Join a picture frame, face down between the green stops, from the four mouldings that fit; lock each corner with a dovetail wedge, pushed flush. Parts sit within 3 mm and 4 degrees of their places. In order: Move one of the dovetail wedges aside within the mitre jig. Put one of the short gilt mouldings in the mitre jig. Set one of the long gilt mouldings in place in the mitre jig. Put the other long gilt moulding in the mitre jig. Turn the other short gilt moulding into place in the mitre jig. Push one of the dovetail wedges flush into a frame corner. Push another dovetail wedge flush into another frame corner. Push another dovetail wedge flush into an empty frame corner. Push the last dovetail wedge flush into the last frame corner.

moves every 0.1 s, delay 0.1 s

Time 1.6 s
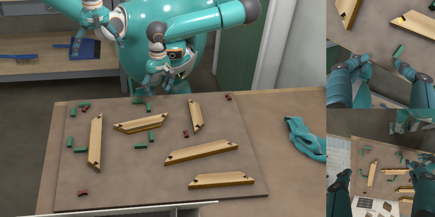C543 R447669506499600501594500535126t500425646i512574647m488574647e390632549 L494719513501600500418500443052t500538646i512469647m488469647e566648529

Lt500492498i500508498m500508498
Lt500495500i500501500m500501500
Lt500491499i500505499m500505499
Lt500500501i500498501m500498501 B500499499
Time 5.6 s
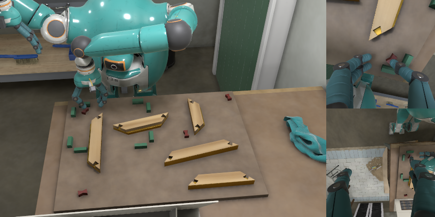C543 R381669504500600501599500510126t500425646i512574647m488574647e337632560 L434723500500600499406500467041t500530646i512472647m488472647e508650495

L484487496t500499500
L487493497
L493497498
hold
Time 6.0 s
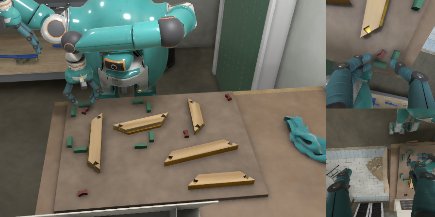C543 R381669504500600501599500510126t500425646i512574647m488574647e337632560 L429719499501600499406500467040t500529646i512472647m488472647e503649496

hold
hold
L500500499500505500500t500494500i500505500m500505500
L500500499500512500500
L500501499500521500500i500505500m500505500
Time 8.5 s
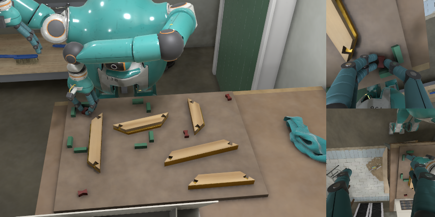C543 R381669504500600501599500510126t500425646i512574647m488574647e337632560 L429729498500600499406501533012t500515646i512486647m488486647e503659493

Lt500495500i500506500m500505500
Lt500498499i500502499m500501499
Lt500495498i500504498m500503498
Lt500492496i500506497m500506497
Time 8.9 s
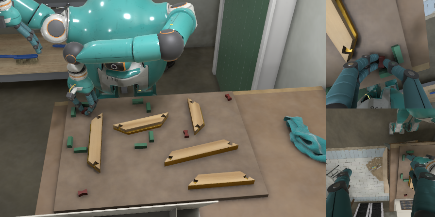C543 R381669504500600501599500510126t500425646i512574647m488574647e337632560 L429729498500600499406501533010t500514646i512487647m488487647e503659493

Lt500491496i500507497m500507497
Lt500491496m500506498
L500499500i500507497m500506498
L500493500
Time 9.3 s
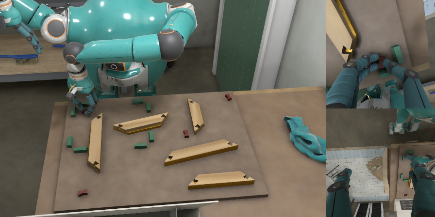C543 R381669504500600501599500510126t500425646i512574647m488574647e337632560 L429729498500600499406501533008t500513645i512487647m488488646e503659493

L501485499
L510479497501499501500
L522479494
L536486489
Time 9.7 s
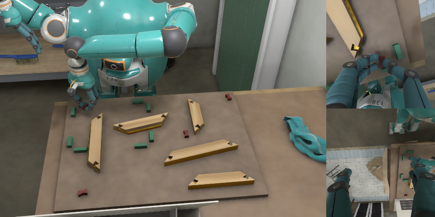C543 R381669504500600501599500510126t500425646i512574647m488574647e337632560 L433721496499600499405499532008t500513645i512487647m488488646e509655493

L545495486e546497499
L549501484501499501500e550500502
L546504485
L530514491
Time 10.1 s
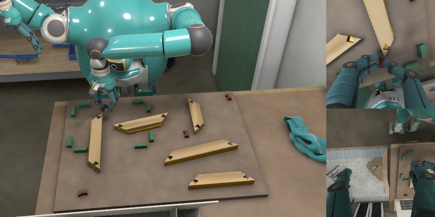C543 R381669504500600501599500510126t500425646i512574647m488574647e337632560 L451720491498600500405498532008t500513645i512487647m488488646e524654494

L513524496
L503522499
L500513500
L499505500
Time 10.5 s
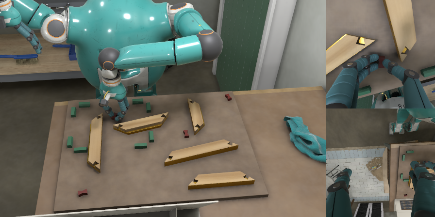C543 R381669504500600501599500510126t500425646i512574647m488574647e337632560 L457729489498600500405498532008t500513645i512487647m488488646e532660493

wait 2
Lt500493497i500506498m500505498
Lt500498499i500502499m500502499
Lt500501500i500499500m500499500
Lt500502500i500498500m500498500
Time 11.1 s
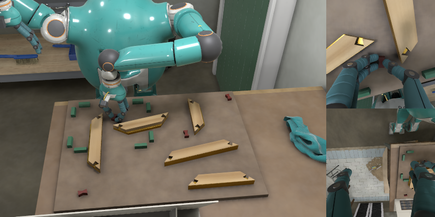C543 R381669504500600501599500510126t500425646i512574647m488574647e337632560 L456729489498600500405498532009t500513645i512487647m488488646e532660493

Lt500502500i500498500m500497500
Li500498500
L500498500t500503500i500496500m500496500
L500491500t500504500
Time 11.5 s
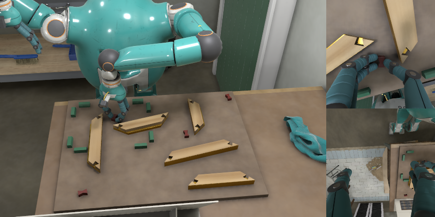C543 R381669504500600501599500510126t500425646i512574647m488574647e337632560 L456729489498600500405498532014t500516646i512485647m488485646e532660493

L502482498500499500500t500504500i500497500m500497500
L510474492500493500500t500511500i500490500m500489500
L520471485500487499500t500514500i500486500m500486500
L531481475500479499500i500488500
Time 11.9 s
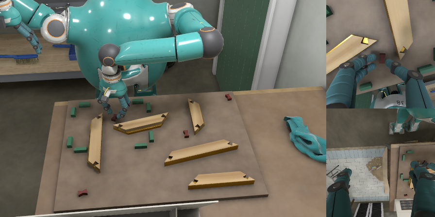C543 R381669504500600501599500510126t500425646i512574647m488574647e337632560 L459721487498600500403498525028t500523646i512478647m488478646e536655496

L540493468500473500500e530494512
L545500465501470500500
L544500465501470500500
L544500464500470499500
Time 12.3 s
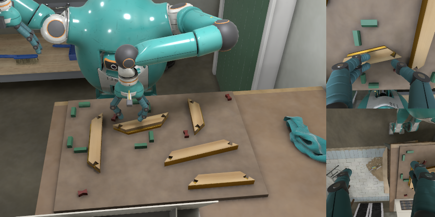C543 R381669504500600501599500510126t500425646i512574647m488574647e337632560 L476717473499600500401499485047t500532646i512469647m488469646e549654501

L544500464500470499500
L544501465500470499500
L544501465500471499500
L544500465500471499500
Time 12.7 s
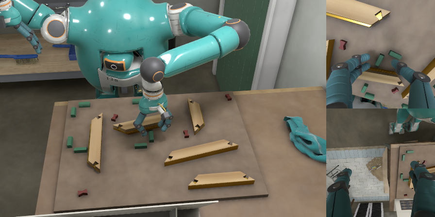C543 R381669504500600501599500510126t500425646i512574647m488574647e337632560 L495717458500600500417500444047t500533646i512469647m488469646e556656504

L544500465499470500500
L543501465499470500500
L544501465500470499500
L544500465500470499500e493503494
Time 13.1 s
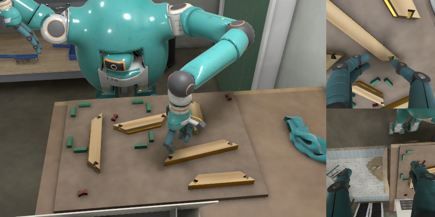C543 R381669504500600501599500510126t500425646i512574647m488574647e337632560 L515718443500600500450500413047t500533646i512469647m488469646e557658504

L543500465499471499500e489502493
L541500466499472499500e484506489
L539500468499473499500
L531501475499479500500
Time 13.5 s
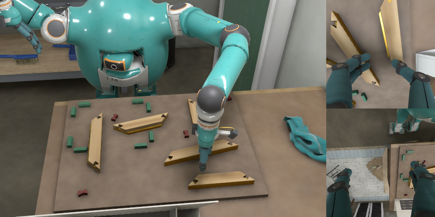C543 R381670504500600501599500510126t500425646i512574647m488574647e337633559 L533718428501600500491500400047t500533646i512469647m488469646e550661499

L521499482499486500500
L510500491500493499500
L503500497
hold
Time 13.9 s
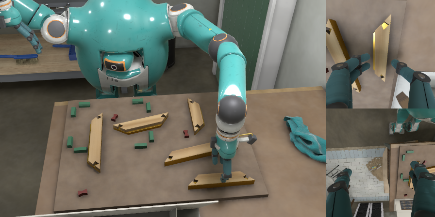C543 R381669504500600501599500510126t500425646i512574647m488574647e337633560 L541718421501600500510500400047t500533646i512469647m488469646e544664496

L500500500499500500500
hold
hold
L500504500
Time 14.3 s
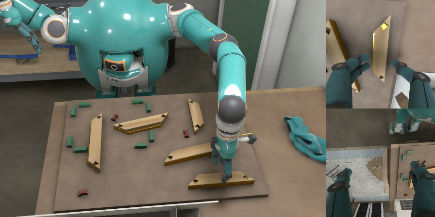C543 R381669504500600501599500510126t500425646i512574647m488574647e337633560 L541718421501600500510499400047t500533646i512469647m488469646e545664496

L501509500
L501516500
L501520499t500496500i500505500m500504500
L501517499500500499500t500495500m500505500
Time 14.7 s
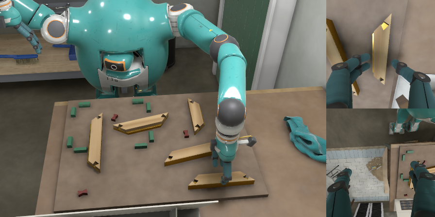C543 R381669504500600501599500510126t500425646i512574647m488574647e337633560 L541723421501600500510500400047t500533646i512469647m488469646e547667496

L500511500t500495500i500505500
L500506500t500495500i500506500m500505500
Lt500495500i500505500m500505500
L500500500t500495500i500506500
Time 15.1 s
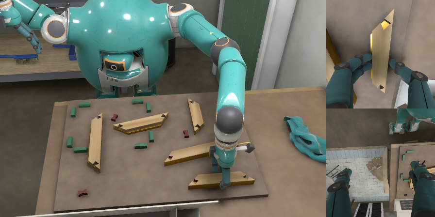C543 R381669504500600501599500510126t500425646i512574647m488574647e337633560 L541727421502600500510499400035t500527646i512475647m488474646e547668496

Lt500499500i500501500m500501500
Lt500495498i500504498m500503499
Lt500490496i500507497m500506498
L500499500t500486496i500510497m500509498
L500492500t500488496
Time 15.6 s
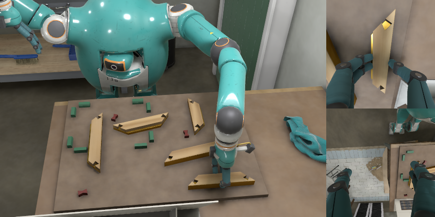C543 R381669504500600501599500510126t500425646i512574647m488574647e337633560 L541727421502600500510499400032t500525645i512476646m488476646e547668496

L499483501m500509498
L493472504500502501500i500510497
L486467508500505501500
L472477514500511500500
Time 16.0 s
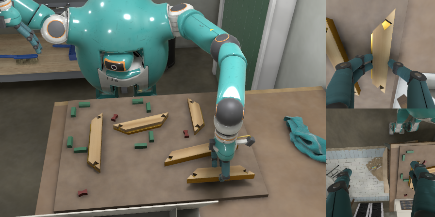C543 R381669504500600501599500510126t500425646i512574647m488574647e337633560 L538716423501600499506499400031t500524645i512476646m488476647e547662497

L460493520500516499500
L455501522501518500500
L455502522501518501500
L454503522500518501500
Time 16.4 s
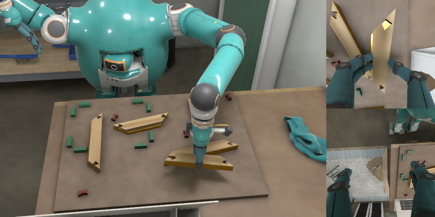C543 R381669504500600501599500510126t500425646i512574647m488574647e337633560 L520715432501600500481500402031t500524645i512476646m488476647e551658500

L454502523500518500500
L454501523500518500500
L454502522501518500500
L455503522501518500500e486496496
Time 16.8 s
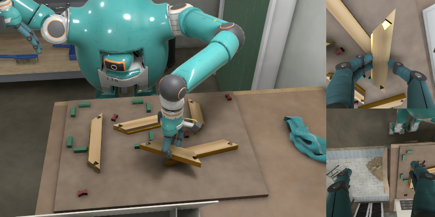C543 R381669504500600501599500510126t500425646i512574647m488574647e337633560 L503716441501600499458500409031t500524645i512476646m488476647e549657500

L455502523500518501500e485495495
L455502523500518501500e482496494
L454502522500518500500
L454502522501518500500
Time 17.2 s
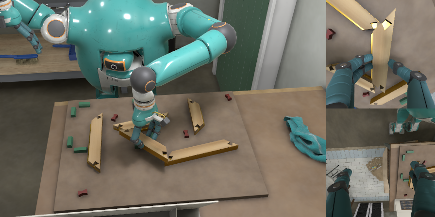C543 R381669504500600501599500510126t500425646i512574647m488574647e337632560 L483717450501600499435500424031t500524645i512476646m488476647e543655498

L455502522501517500500
L455503523500517501500
L455502523500518501500
L455502522500518500500
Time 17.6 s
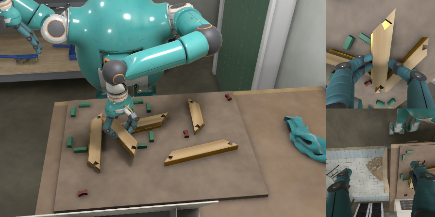C543 R381669504500600501599500510126t500425646i512574647m488574647e337632560 L463718460500600499418500443031t500524645i512476646m488476647e532655495

L454502522500518500500
L454502523500518500500
L455502523500518501500
L456502522500517501500
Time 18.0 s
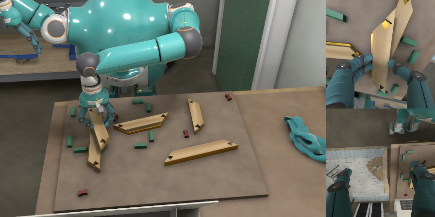C543 R381669504500600501599500510126t500425646i512574647m488574647e337632560 L441719471500600499404500471031t500524645i512476646m488476647e513656493

L459502520500516500500e464499504
L469501515500512500500
L480501510500508501500
L491501505
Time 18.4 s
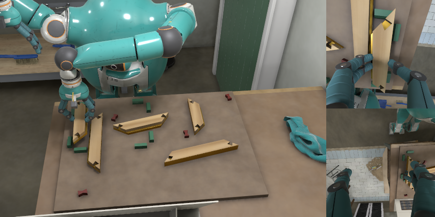C543 R381669504500600501599500510126t500425646i512574647m488574647e337632560 L427720478500600499401500489031t500524645i512476646m488476647e501656494

L498500501
L501499500500500500500
hold
L500500500
hold
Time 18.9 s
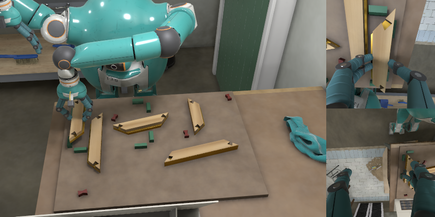C543 R381669504500600501599500510126t500425646i512574647m488574647e337632560 L427720479500600499400499490031t500524645i512476646m488476647e500656494

L500502500
L500506500501500499500
L500509500t500489497i500510498m500510497
L501510500
L501509500501500500500
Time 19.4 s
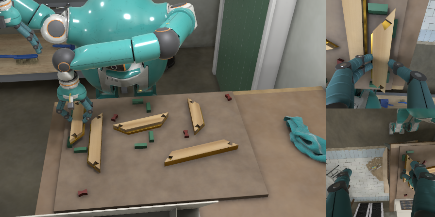C543 R381669504500600501599500510126t500425646i512574647m488574647e337632560 L427723479500600500400500490031t500524645i512476647m488476646e500658494

L501509500
L501508500
L500507500
L500504499
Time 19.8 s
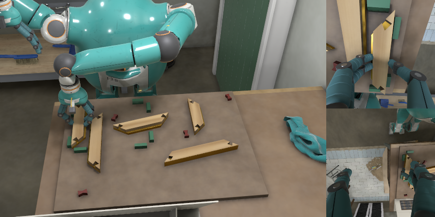C543 R381669504500600501599500510126t500425646i512574647m488574647e337632560 L427726479500600501400501490031t500525645i512477647m488476646e500660493

hold
L500500500
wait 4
L500500501
hold
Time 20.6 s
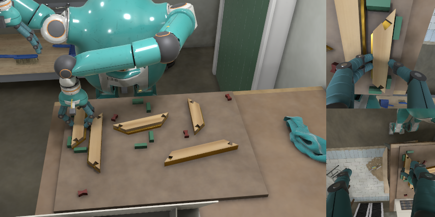C543 R381669504500600501599500510126t500425646i512574647m488574647e337632560 L427727479500600501400501490031t500525645i512477647m488476646e500661493

hold
hold
Lt500494499i500505499m500505499
Lt500499500i500501500m500501500
Lt500501500i500498500m500498500
Lt500503500i500497500m500497500
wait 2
L500496500t500503500i500496500m500497500
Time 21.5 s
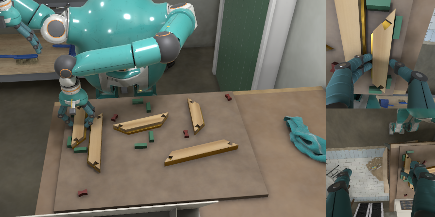C543 R381669504500600501599500510126t500425646i512574647m488574647e337632560 L427727479500600501400500490038t500528646i512474647m488473647e500661493

L500490500m500497500
L503482495t500504500i500495500m500496500
L509475487499501500500
L517477476m500498500
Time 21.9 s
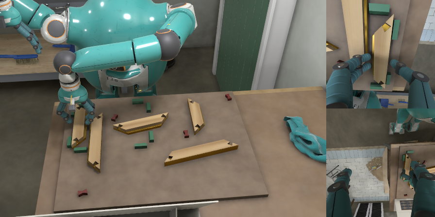C543 R381669504500600501599500510126t500425646i512574647m488574647e337632560 L429720476500600500400500491045t500532646i512469647m488470647e501657494

L524488466
L527497460
L528499460500501500500
L523499467499501500500
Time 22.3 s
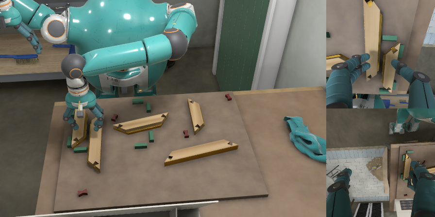C543 R381669504500600501599500510126t500425646i512574647m488574647e337632560 L440717460500600500400500491047t500532646i512468647m488469647e507658493

L515499478
L508500488
L504500495
hold
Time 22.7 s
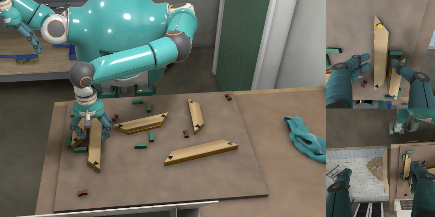C543 R381669504500600501599500510126t500425646i512574647m488574647e337632560 L444716454500600500400500492047t500532646i512468647m488469647e509659492

hold
hold
L499504504
L499509509
L499517513
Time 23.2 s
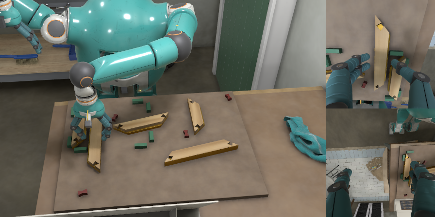C543 R381669504500600501599500510126t500425646i512574647m488574647e337632560 L444718455500600499400500492047t500532646i512468647m488469647e510660492

L498522516t500495500i500505500m500504500
L499521511i500506500m500505500
L500515504t500494500m500505500
L500507500t500494500i500506500m500505500
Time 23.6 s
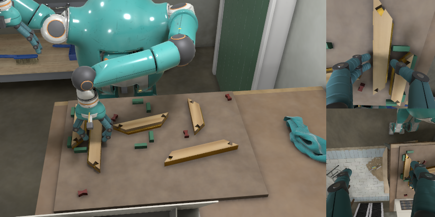C543 R381669504500600501599500510126t500425646i512574647m488574647e337632560 L444726460500600499400500492039t500528646i512472647m488472647e512663491

Lt500494500i500506500m500505500
L500500500t500494500i500506500m500505500
Lt500497499i500503499m500502499
Lt500492497i500506498m500505498
Lt500488495i500509496m500508497
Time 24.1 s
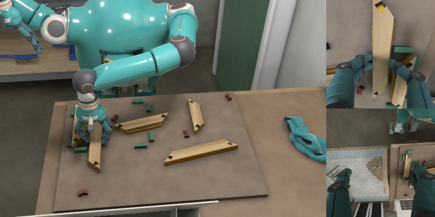C543 R381669504500600501599500510126t500425646i512574647m488574647e337632560 L444727460500600500400500492032t500525646i512476647m488475646e512663491

L500499500t500487496i500510497m500509498
L500492500t500487496i500510497m500510498
L500482501500499500500
L501471507500493500500
L503467514500486500500
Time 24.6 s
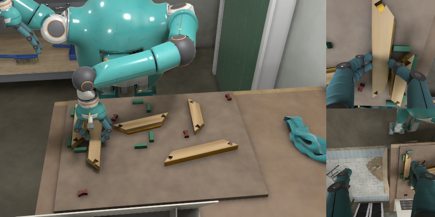C543 R381669504500600501599500510126t500425646i512574647m488574647e337632560 L444722461500600500400500490031t500524645i512476647m488476647e512659492

L505480523500476500500e512480505
L506496530500467500500e515484506
L507504533500464500500e517487505
L507505534501463501500e513487505
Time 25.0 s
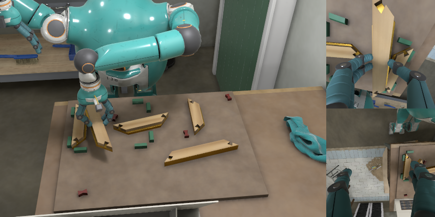C543 R381669504500600501599500510126t500425646i512574647m488574647e337632560 L446715471500600499412500453031t500524645i512476647m488476647e518652494

L506505534501463501500
L507505533501463500500
L506504534501463500500
L507505534501462500500
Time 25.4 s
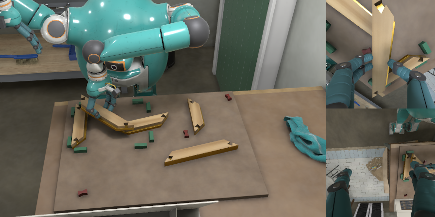C543 R381669504500600501599500510126t500425646i512574647m488574647e337633560 L449718486500600500449500414031t500524645i512476647m488476647e523646497

L506504533500463500500
L506504530501466500500
L505503523501474500500
L503502515501483500500
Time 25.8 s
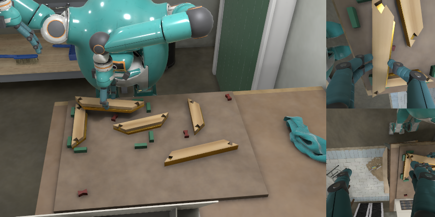C543 R381669504500600501599500510126t500425646i512574647m488574647e337633560 L452720500500600500498500400031t500524645i512476647m488476647e524641500

L501501507500491500500
L501500502
hold
hold
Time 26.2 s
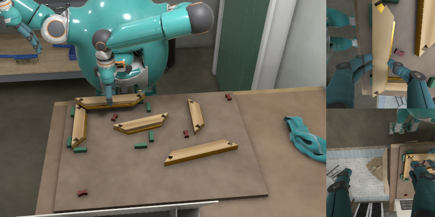C543 R381669504500600501599500510126t500425646i512574647m488574647e337633560 L452720502500600500510500400031t500524645i512476647m488476647e525640500

L500505499501501501500
L500511499502500501500
L501513498501500501500
L500511498
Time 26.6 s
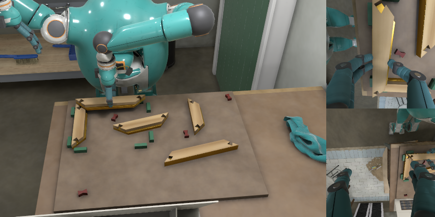C543 R381669504500600501599500510126t500425646i512574647m488574647e337633560 L452723502499600502510502400031t500524645i512476647m488476647e525642499

L500509499
L500508500
L500505500
hold
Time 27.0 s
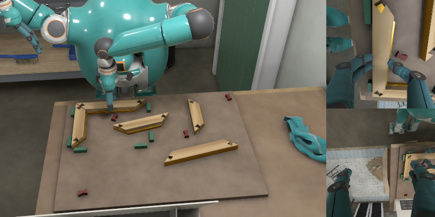C543 R381669504500600501599500510126t500425646i512574647m488574647e337632560 L452727502498600502509502400031t500524645i512476647m488476647e525644498

hold
Lt500494499i500505499m500505499
Lt500499500i500501500m500501500
Lt500501500i500498500m500498500
Lt500503500i500497500m500497500
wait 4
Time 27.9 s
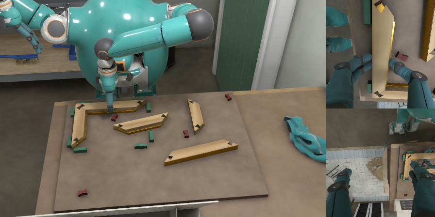C543 R381669504500600501599500510126t500425646i512574647m488574647e337633560 L452727502498600501509502400038t500528646i512473647m488473647e525644498

L500495500t500503500i500497500m500497500
L500487500e502490505
L507481495500499500500t500505500i500496500m500496500
L520478487
L533482480500498499500
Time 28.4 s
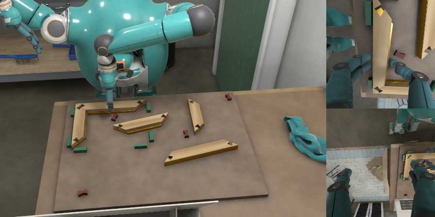C543 R381669504500600501599500510126t500425646i512574647m488574647e337632560 L455721500498600501510502401045t500531646i512470647m488470647e530640501

L542491475500497499500t500501500
L547498472500497500500
L548500471500497500500
L548500470500496499500
